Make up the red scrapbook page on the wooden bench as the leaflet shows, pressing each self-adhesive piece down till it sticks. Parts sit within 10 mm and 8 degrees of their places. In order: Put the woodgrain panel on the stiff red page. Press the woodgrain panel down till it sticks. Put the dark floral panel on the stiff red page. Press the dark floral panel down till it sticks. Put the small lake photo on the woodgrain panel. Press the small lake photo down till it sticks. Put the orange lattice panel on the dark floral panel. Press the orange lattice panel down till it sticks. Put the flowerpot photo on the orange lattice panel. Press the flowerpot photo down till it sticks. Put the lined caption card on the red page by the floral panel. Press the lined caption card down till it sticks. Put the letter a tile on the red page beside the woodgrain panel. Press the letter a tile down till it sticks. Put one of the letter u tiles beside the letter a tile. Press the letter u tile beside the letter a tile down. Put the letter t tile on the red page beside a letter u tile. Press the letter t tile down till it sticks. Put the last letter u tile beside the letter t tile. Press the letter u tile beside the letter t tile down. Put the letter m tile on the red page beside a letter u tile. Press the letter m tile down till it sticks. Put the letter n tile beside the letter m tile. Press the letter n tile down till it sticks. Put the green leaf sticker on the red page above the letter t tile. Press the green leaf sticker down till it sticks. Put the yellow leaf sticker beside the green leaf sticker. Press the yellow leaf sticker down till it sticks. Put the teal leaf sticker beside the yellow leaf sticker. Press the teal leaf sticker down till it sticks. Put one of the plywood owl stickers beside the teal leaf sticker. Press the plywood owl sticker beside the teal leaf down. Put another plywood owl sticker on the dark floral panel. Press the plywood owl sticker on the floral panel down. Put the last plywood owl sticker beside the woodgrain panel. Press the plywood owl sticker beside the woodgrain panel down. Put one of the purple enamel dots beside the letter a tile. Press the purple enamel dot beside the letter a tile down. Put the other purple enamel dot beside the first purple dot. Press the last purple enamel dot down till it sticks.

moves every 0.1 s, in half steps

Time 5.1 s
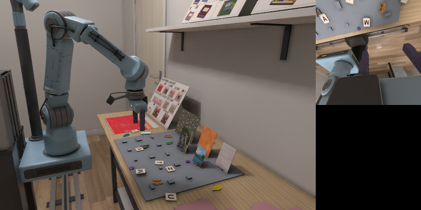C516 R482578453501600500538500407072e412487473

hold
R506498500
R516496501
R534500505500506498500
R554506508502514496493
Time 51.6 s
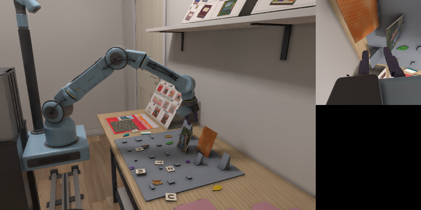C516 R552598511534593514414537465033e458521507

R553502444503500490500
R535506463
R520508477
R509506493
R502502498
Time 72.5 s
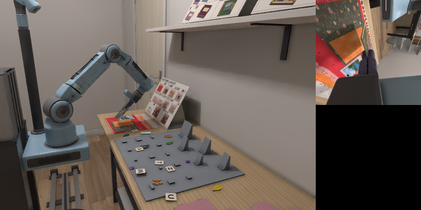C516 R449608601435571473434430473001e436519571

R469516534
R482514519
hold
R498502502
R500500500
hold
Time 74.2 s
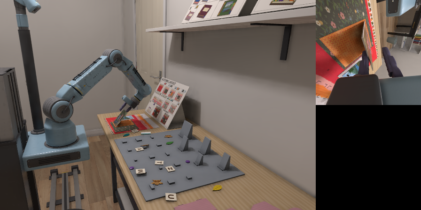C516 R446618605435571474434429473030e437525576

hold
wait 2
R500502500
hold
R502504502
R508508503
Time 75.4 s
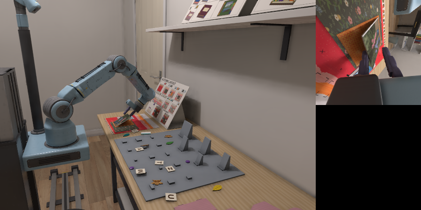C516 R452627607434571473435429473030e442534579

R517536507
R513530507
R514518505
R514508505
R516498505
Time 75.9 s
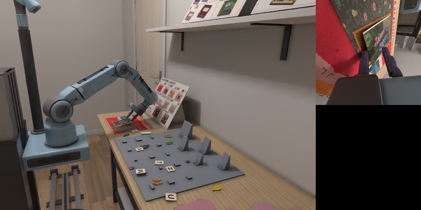C516 R456633609435571473434429473030e445541581

R514492505500500500491
R508478503
R498466500500500500482
R481470492
R465484485500500500477
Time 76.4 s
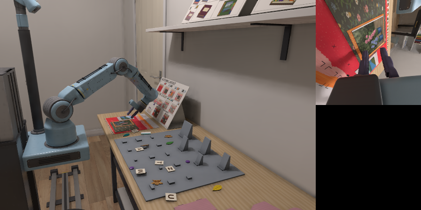C516 R455627608434571474434429473020e444538579

R451494480
R447498480500500500486
R459500483
R475500490
R488500495
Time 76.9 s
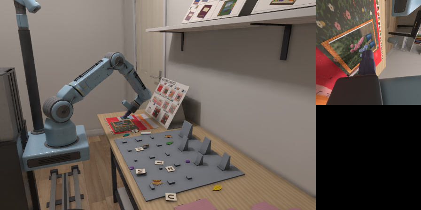C516 R445626604435571474434430473000e439530579

hold
hold
hold
R494510498
R488520495
R486528495
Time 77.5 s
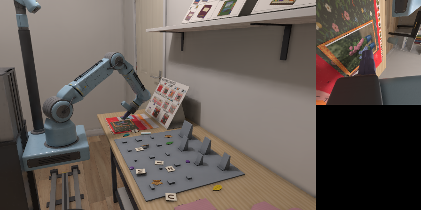C516 R444628604435571474434429473000e439530579

R486530495
R492526495
R496518498
R500510500
hold
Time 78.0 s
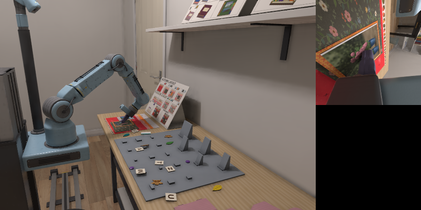C516 R442633603434571474434429473000e439533581

hold
R498498500500500500511
R500486498500500500516
R506470494504498498500
R515460487508492495512
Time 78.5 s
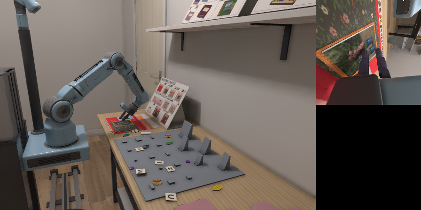C516 R443629602435572474434430471018e439530579

R532466474517482491500
R547476462527470486518
R558486452534460481500
R562492451536452477526
R564498451536446477500
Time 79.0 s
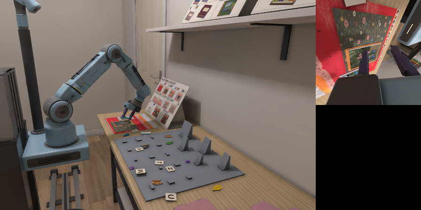C516 R457624591457588478442455432054e438519568

R564502453532444474508
R562504455526444474500
R562504453522442474500e504474454
R566506451518442471500
R564508451514444473500
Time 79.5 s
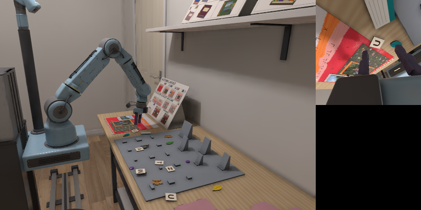C516 R475626578491598485481484403056e439511556

R555510458510454477500
R547512464505466482500
R534512475503480488500
R519510483500492494500
R509506491
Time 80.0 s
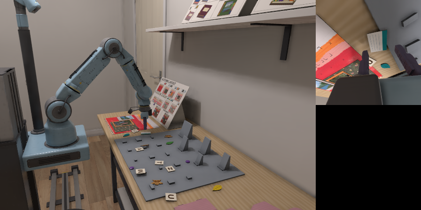C516 R484628570505599489502489401056e441510551

hold
hold
hold
R506510500
R512520501502502502500
R512530499
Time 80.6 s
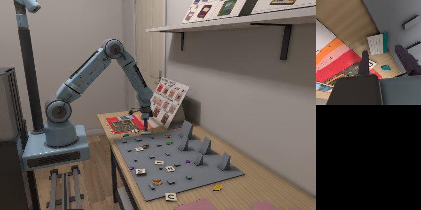C516 R486631570505599489501489401056e443512551

R508534497
R504528498502500500500
R502520498
R500510500
hold
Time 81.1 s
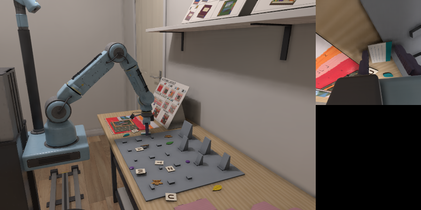C516 R487636570504599490501490400056e447516552

hold
R500502500
R500500500500500500479
R498498498
R498498496
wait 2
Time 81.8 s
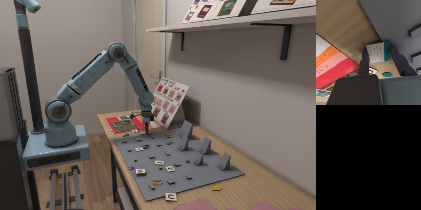C516 R487636569504599490501490400045e447516551

R500500498
hold
hold
hold
R500490502
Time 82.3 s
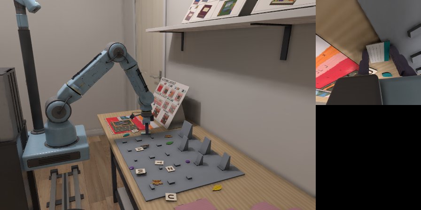C516 R487636569504599490501490400045e447516551

R498478502500498500500
R494470504500488502500
R487468507500474504500
R479470512500456506500
R469474518502440506500
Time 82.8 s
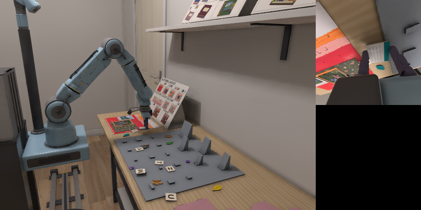C516 R483628571504600491526491404045e443511548

R465482517501432508500
R463488517501430508500
R464494519502432506500
R464496519502432506500
R464498519504430506500
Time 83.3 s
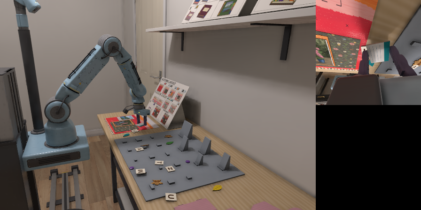C516 R473625576502600495580495440045e441507543

R465498517504430506500
R467500517502430504500
R465502517502430504500e507502487
R462504519504430504500
R462504519504432504500
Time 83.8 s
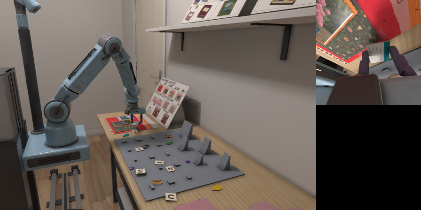C516 R463626581501600498600499503045e442507540

R462506521504438502500
R465508517502448502500
R473508514502466502500
R483508509502484502500
R492506503500494500500
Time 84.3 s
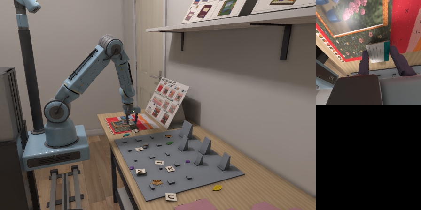C516 R456628585500600500593500537045e443508541

hold
hold
R500498500
hold
hold
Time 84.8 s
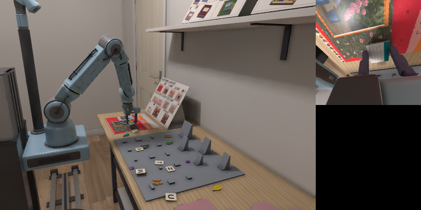C516 R455627585500600500593500537045e443508541

R502510502
R504520504
R504528506
R504534504
R502528502
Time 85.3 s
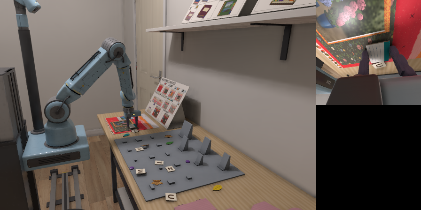C516 R456634586500600500593500537045e445512545

R502518500500498500510
R500508500500500500507
hold
R500502500500500500500
hold
hold
R498500500
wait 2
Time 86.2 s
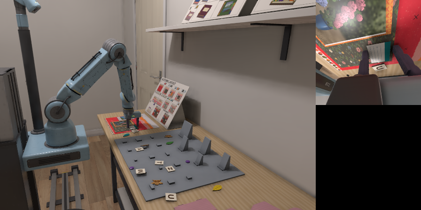C516 R456635586500600500593500537052e446513547

hold
R500494498
R502490498500500500460
R512490501500500500460
R524494502500500500460
R528498500500500500460
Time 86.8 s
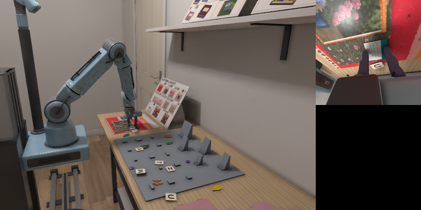C516 R459634586500600500593500537026e446513545

R524502502
R512508503
R506512500
R502512500
R500510500
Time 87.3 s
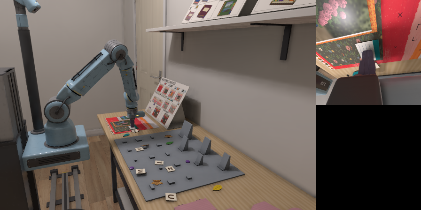C516 R462635586500600500593500537000e449515544

hold
hold
R500500500500500500510
R500488498
R503470490500502500500
R504458478500506500508
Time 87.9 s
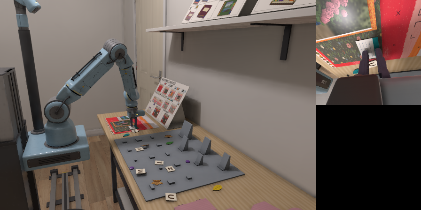C516 R462632585500600500593500537016e447513542

R509460457500522500500
R513470433500538500509
R517480413500552500500
R520484403500562500513
R520490403500566500500
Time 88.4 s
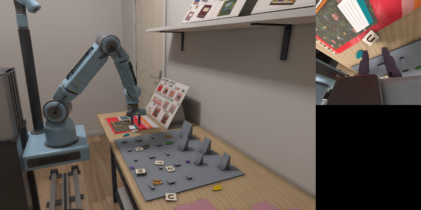C516 R466624567500600500600500500034e441504529

R520496403500570502509
R519500407500568500500
R519500405500568500500
R519502405500570500500e496496454
R519506405500568500500
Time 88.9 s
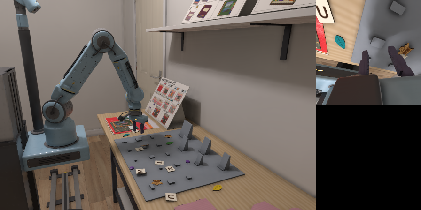C516 R472624540500600501579500438043e439501517

R519508405498564500500
R519510407498558500500
R516512421500546500500
R513512437500532500500
R509512457500518500500
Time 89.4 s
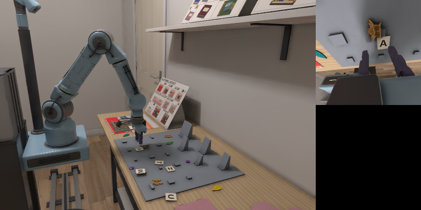C516 R477626518500600500540500409043e440503507

R506512474
R503508488
hold
hold
hold
hold
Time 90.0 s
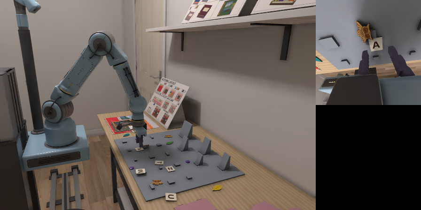C516 R478628514500600500538500408043e441504505

R500510502
R502518504
R502526504
R502528502
R500524500
